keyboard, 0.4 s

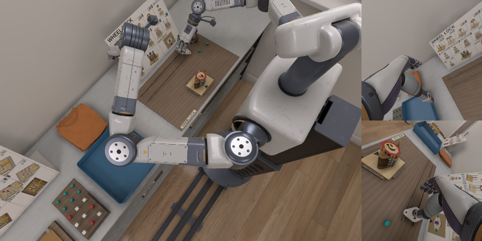R 8 934 779, -5 100 3, -59 -1 -80, 65, tips 15 7 124, 21 86 125, 4 87 125, -13 88 122, -27 89 109. L -222 638 479, 0 100 0, 81 0 -59, 96, tips 15 12 123, 21 -106 124, 4 -106 125, -13 -107 122, -28 -104 102. Base. Camera 1880, -3 94 33, 100 3 0

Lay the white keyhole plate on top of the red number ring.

R> a14 f41 w38 q10
